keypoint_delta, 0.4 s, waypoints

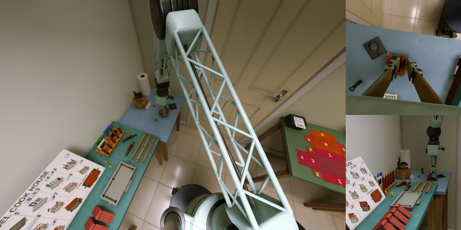R -76 885 651, 0 100 0, -35 0 -94, 26. Camera 944, 0 82 57, 100 0 0

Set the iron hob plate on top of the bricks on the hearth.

R503481504500500499501500499
